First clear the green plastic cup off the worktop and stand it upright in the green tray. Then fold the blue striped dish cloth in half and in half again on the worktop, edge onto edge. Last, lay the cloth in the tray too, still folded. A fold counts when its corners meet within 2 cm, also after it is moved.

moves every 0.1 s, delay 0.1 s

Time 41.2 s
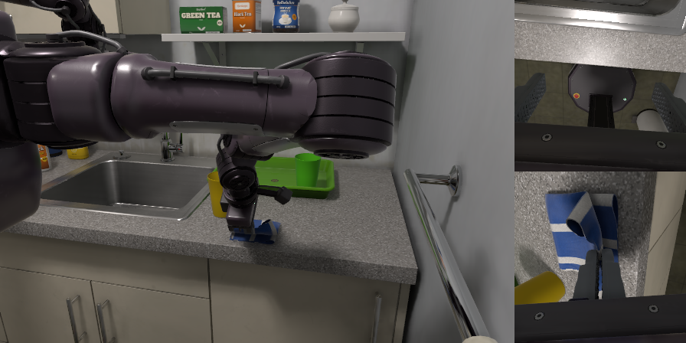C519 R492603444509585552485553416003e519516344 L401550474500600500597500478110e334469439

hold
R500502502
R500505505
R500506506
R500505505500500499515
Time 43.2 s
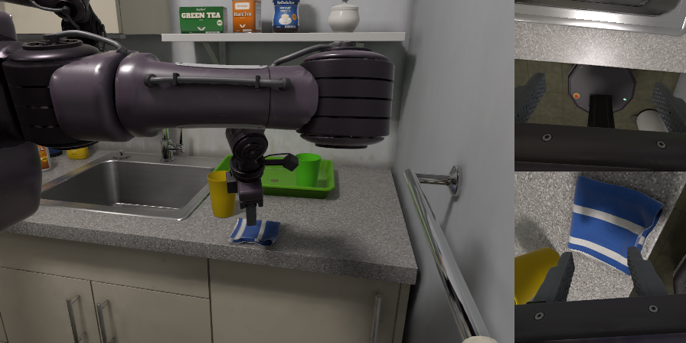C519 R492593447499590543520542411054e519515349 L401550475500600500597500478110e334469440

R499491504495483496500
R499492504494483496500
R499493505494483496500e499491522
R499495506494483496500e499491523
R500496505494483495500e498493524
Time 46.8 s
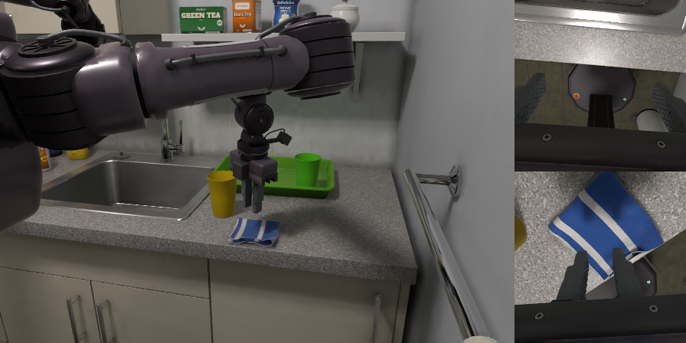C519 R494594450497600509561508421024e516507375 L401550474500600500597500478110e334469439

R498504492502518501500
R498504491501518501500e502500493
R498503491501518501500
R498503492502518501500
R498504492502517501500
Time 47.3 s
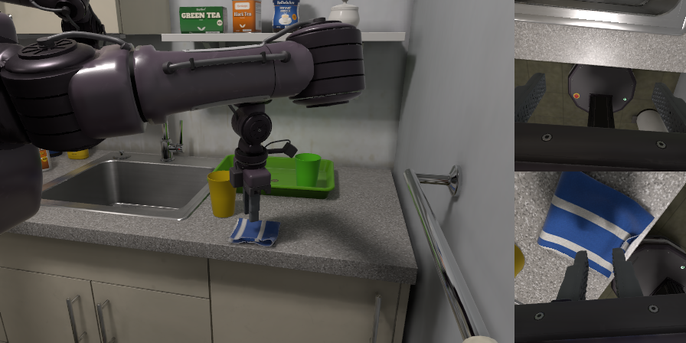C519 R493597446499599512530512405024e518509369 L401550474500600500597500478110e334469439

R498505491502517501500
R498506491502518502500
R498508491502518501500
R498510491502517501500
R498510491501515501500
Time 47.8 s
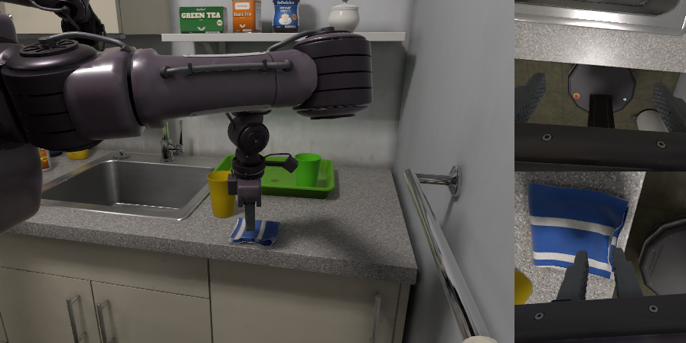C519 R493601441502599516497516401024e519512364 L401550474500600500597500478110e334469439

R498508493501512501500
R498504496
R499501497
R499499499500500500500
R499499499
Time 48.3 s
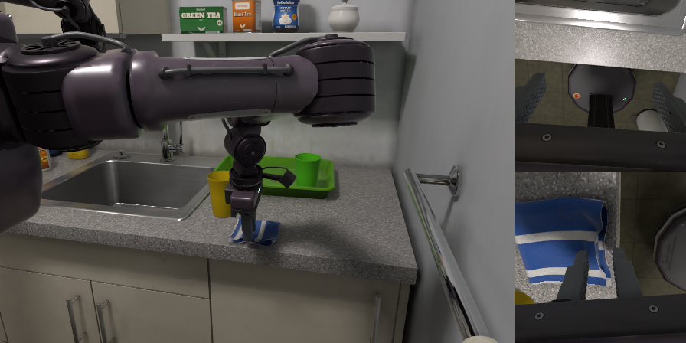C519 R492604439503599517483517403024e519513363 L401550474500600500597500478110e334469439

R499500499
R499505499
R499510499
R498513499
R499512499500500499491
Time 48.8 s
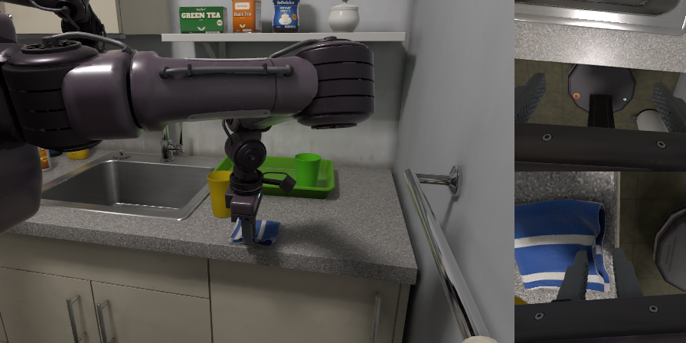C519 R492608439502599517483517403024e519514364 L401550474500600500597500478110e334469439

R499506501
R499501501500500500476
R500500504
R500500507
R500500504
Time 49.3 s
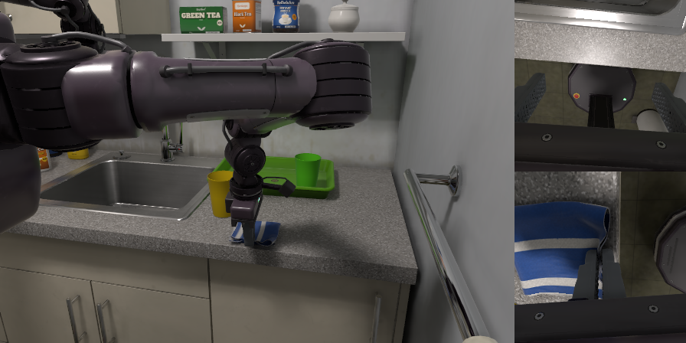C519 R492610441503599517483517403002e519514366 L401550474500600500597500478110e334469439

R500500502
hold
hold
hold
hold
R499491501501500500500
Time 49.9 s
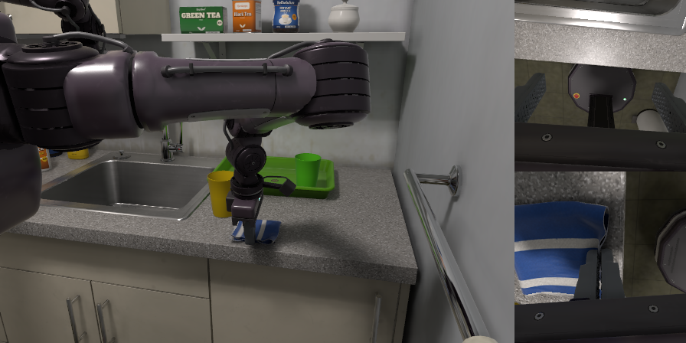C519 R493610441503599517483517403002e518514366 L401550474500600500597500478110e334469439

R500482503503500500500e500493497
R501474508504500499500
R501469512505500499500
R501469517505500499500
R502471522504500499500
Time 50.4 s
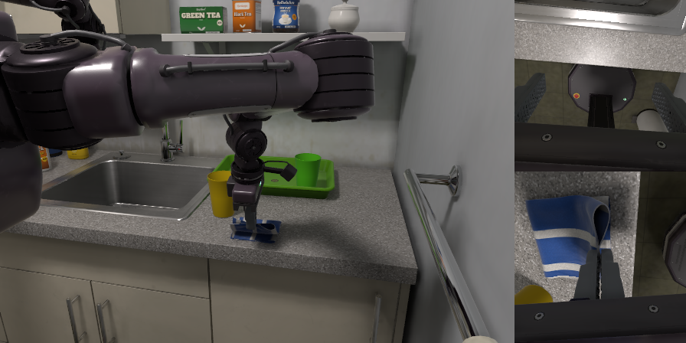C519 R494598446504597524483524404002e519511364 L401550474500600500597500478110e334469439

R503476526503500499500
R504482529
R504489532500500500500
R505494532498500500500
R505499532497500500500
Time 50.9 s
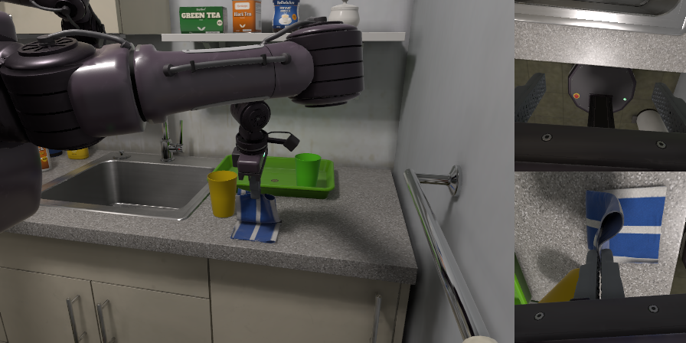C519 R496588462504597526483526405002e516507377 L401550474500600500597500478110e334469439

R504503531497500500500e485493536
R503505524497500500500e485495532
R502503515
R499501500503500500500
R497498486507500499500
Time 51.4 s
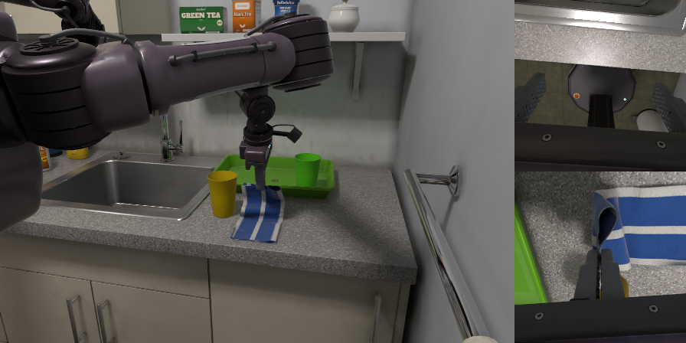C519 R499590475504597523483523404002e511506388 L400550475500600500597500478110e334469439

R496497476510500498500
R495498471511500498500
R494502471511500499500
R493506472510500499500
R493510473508500498500
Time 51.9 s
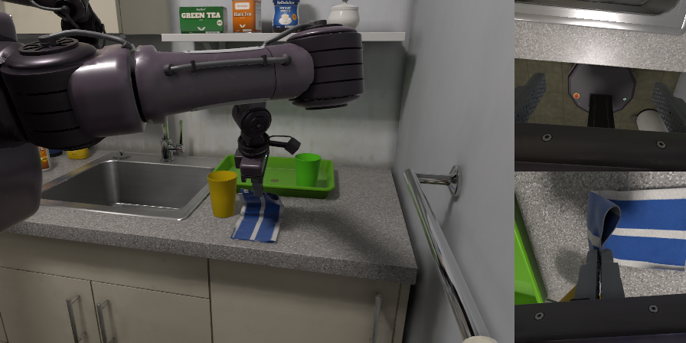C519 R497591462507592540484540410002e519511364 L401550474500600500597500478110e334469439

R494513475507500499500
R495513480506500499500
R497511485504500499500
R498506492502500500500
hold
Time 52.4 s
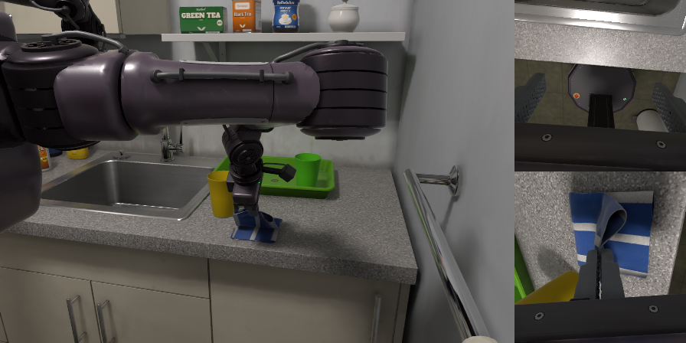C519 R495597451509587549485550415002e519515352 L401550474500600500597500478110e334469439

hold
hold
hold
R498504496499500500500
R498509492
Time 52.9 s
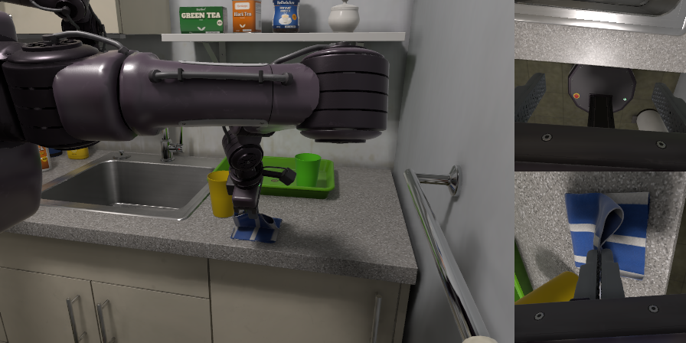C519 R494598451508587549484550415002e519515352 L401550474500600500597500478110e334469439

R498512491498500500500
R497512492498500500500
R498511494498500500500
R498509495
R498507496499500500500
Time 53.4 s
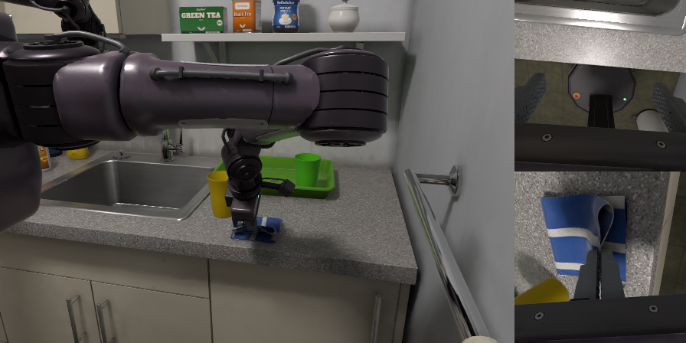C519 R494604447508589546484546413002e519516352 L401550474500600500597500478110e334469439

R498507496499500500516
hold
hold
hold
R499499499
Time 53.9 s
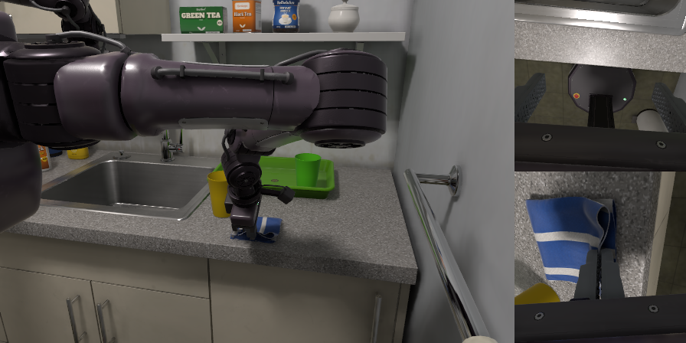C519 R494607446508589545484545412009e519516352 L401550474500600500597500478110e334469439

hold
R499498499
R498490497
R498482495500498500536
R498478496498493499500
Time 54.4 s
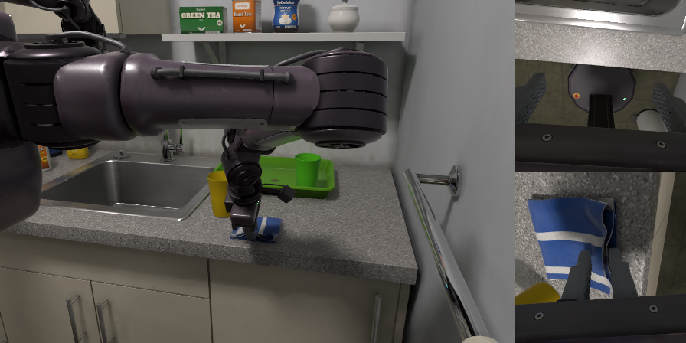C519 R493604446508589545484545412025e519516350 L401550475500600500597500478110e334469439

R498478498496488497500
R498481502496485496500
R499486504495483497500
R499489505495483497500
R499489505495483496500
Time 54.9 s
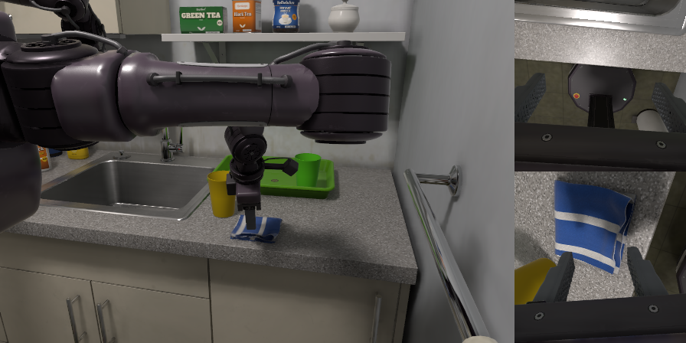C519 R493595446501592539510539408054e519514352 L401550474500600500597500478110e334469439

R499490504495482496500e499492516
R499491504495483497500e499491517
R499491504496483497500
R500493504495483496500
R500494505495483496500
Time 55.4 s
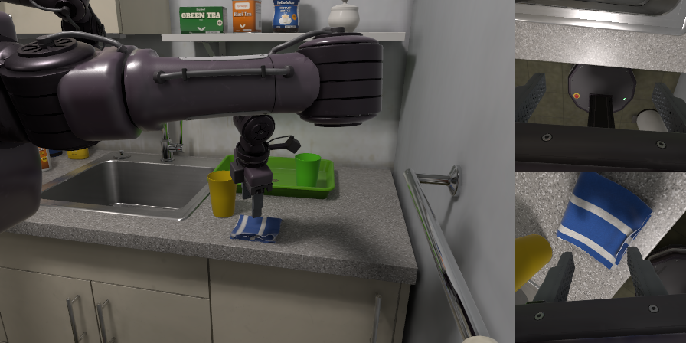C519 R493590449496595530542529414054e519511360 L401550474500600500597500478110e334469439

R499495506496483497500
R500497505496483497500
R500498505495483496500
R500499505495483496500
R500499506495483496500
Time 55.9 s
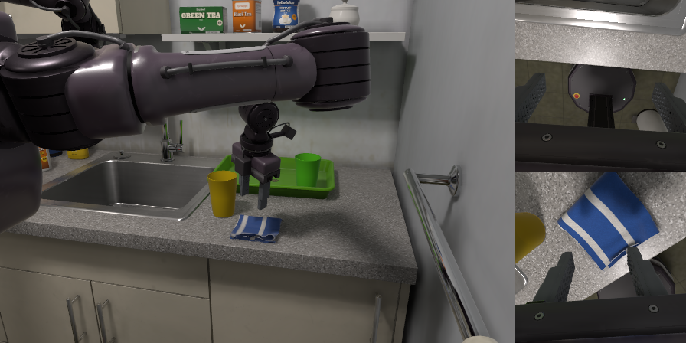C519 R494589453494598519570518431054e517508370 L401550474500600500597500478110e334469439

R500499506495483497500
R501499505495483497500e492491523
R501499505496482496500
R500498505496483496500
R500498505495483497500e488487524
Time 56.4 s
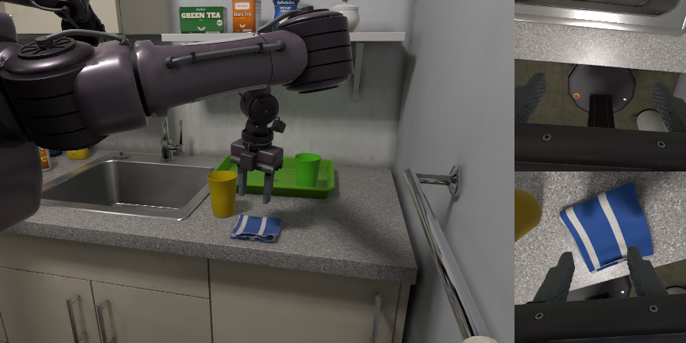C519 R495589456496600508590507457054e514504381 L401550475500600500597500478110e334469439

R501498506495483497500e487485523
R501498505496486497500
R500499502497490497500
R500499501499494498500
hold
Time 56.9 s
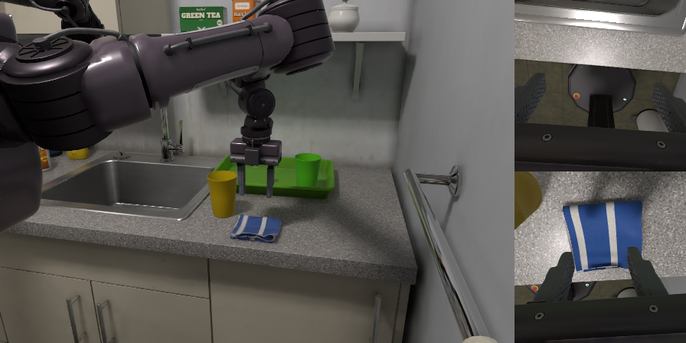C519 R496589459500600500598500482054e509499389 L401550475500600500597500478110e334469439

hold
hold
R498505497501500500500
R498513495503500500500
R498522492505500499500
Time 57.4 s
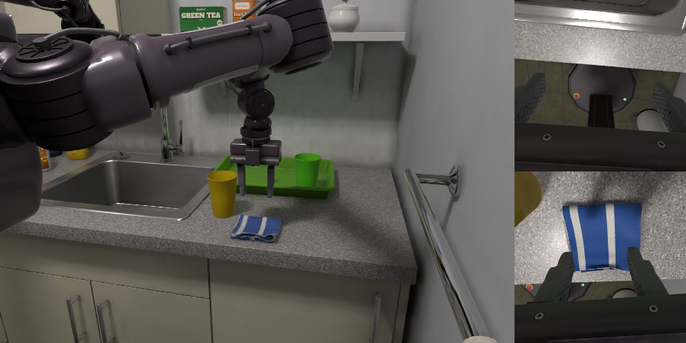C519 R496590459500600501598500482054e510500387 L401550474500600500597500478110e334469439

R497527490506501499500
R497526491505501499500
R498522494503500499500
R498519497502500499500
R498516498
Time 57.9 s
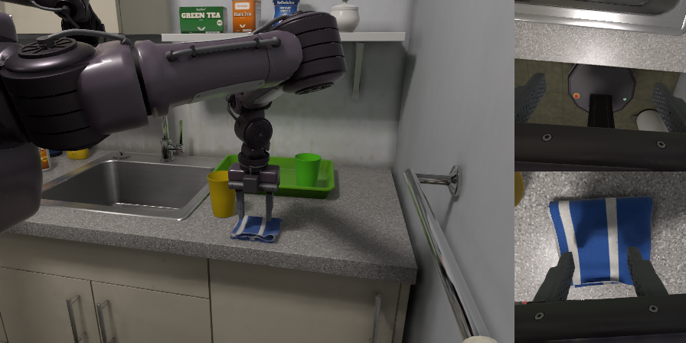C519 R495604455502600509598500482054e513507383 L401550474500600500597500478110e334469439

R499514498501500500500
R499511498
R499506498
hold
hold
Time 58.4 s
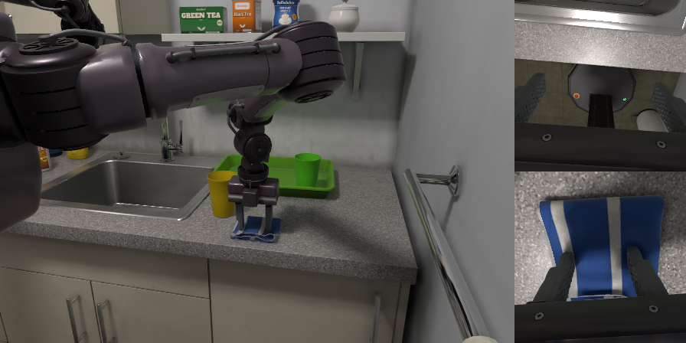C519 R495609455502599510598500482054e514508383 L400550474500600500597500478110e334469439

hold
hold
R499502498
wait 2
R499502498500500499490
R498502498
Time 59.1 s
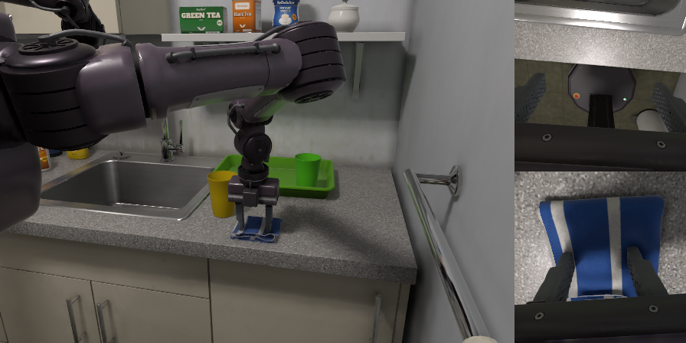C519 R495609455502599510598500482054e514508383 L401550474500600500597500478110e334469439

R496501499500500500490
R494502499
R493502499499500499490
R494501499499500499490
R494502499500500500490
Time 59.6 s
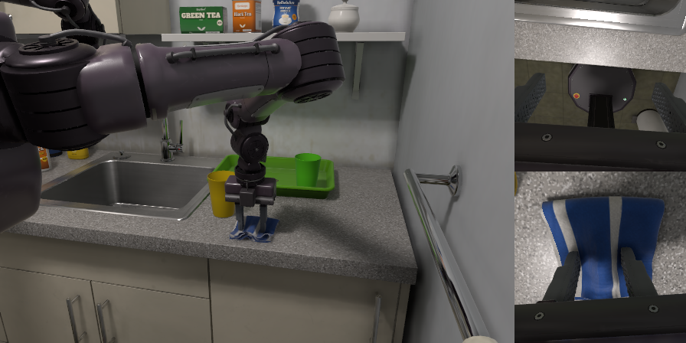C519 R492609455502599510598500482032e513508384 L400550474500600500597500478110e334469439

R494502499500500500490
R493502499500500500490
R493502500500500499490
R492502500499500499490
R494503499499500500493
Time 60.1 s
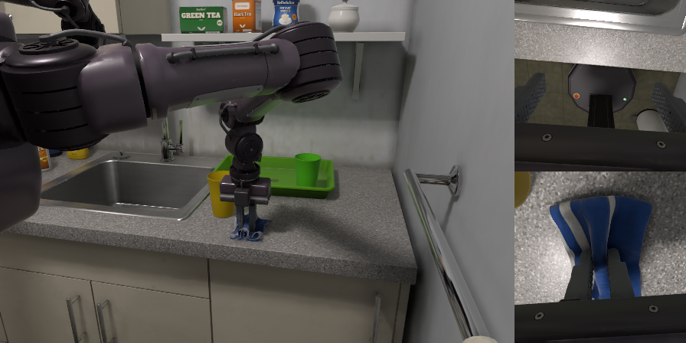C519 R490609456502599510598500481012e512508386 L401550474500600500597500478110e334469439

R495503499500499500494
hold
hold
hold
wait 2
R499496498
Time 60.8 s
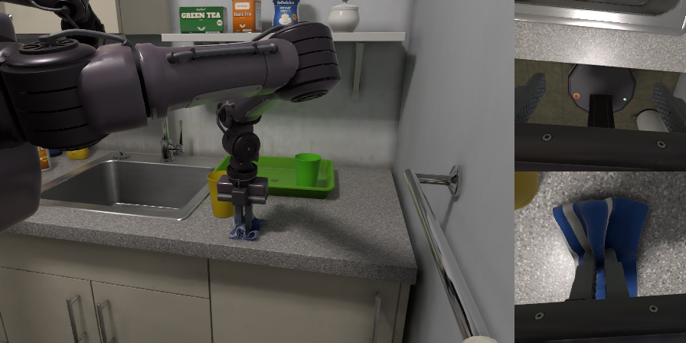C519 R489609456502599511598500482008e512508386 L401550474500600500597500478110e334469439

R499489498
R498482499
R498478499
R499480498
R499484499
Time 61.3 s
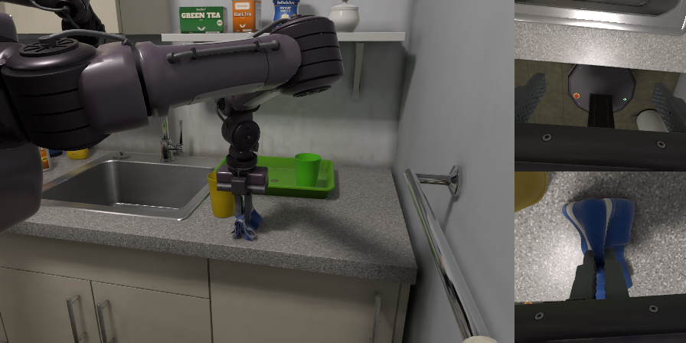C519 R489601456502599510598500482008e513506384 L401550474500600500597500478110e334469439

R499491499
hold
hold
hold
hold
hold
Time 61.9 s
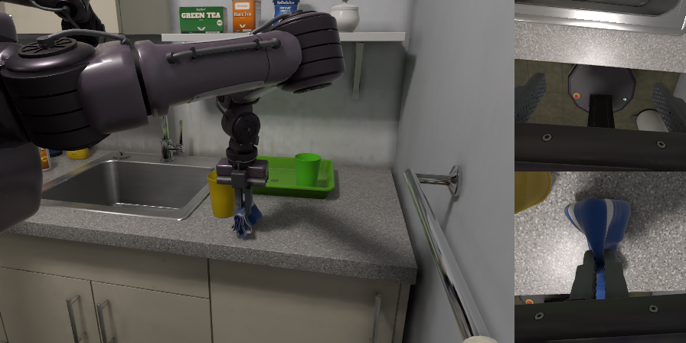C519 R489599456502599510598500482008e513505383 L401550474500600500597500478110e334469439

hold
hold
R502493501500506501500
R505487502500511501500
R507482503501514501500
R508480503501517502500
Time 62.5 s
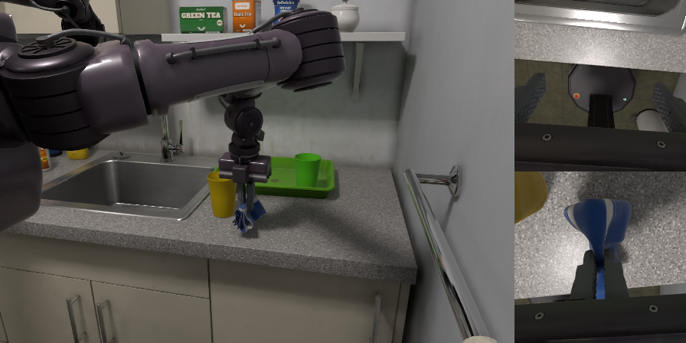C519 R491594457502599510595502468008e513504382 L401550475500600500597500478110e334469439

R509479503501518502500
R510479504501518502500
R509480504501518502500e499493500
R508481505502517502500e498489500
R507483507502517502500e497489502
